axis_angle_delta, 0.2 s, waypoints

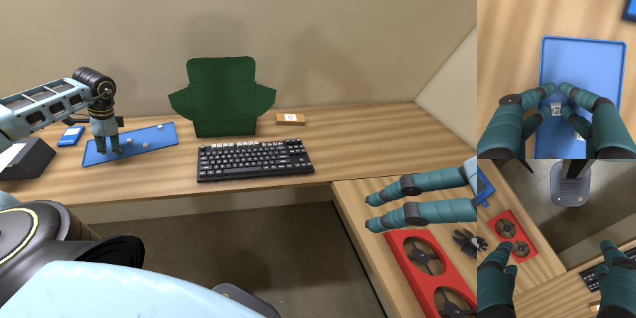R 284 -150 1255, 0 0 -100, 0 100 0, 112, tips 19 -66 131, 19 66 131, -19 66 131, -19 -66 131. L 322 594 1028, -23 20 -95, 66 75 0, 2, tips 19 10 130, 19 -8 129, -19 -14 130, -19 13 131. Base. Camera 123 34 1475, 58 27 -77, 42 -91 0

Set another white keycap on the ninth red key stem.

right position: 0.0 0.0 0.0; rotation: 0.96 -0.29 0.02 0.1; thumb: 0.0 0.0 0.0; index: 0.0 0.0 0.0; middle: 0.0 0.0 0.0; ring: 0.0 0.0 0.0
left position: 0.0 -0.1 2.3; gripper: 1.1; thumb: 0.0 0.3 0.2; index: 0.0 -0.6 0.2; middle: 0.0 0.1 0.1; ring: 0.0 0.1 0.1
base: 0.0 0.0 0.0
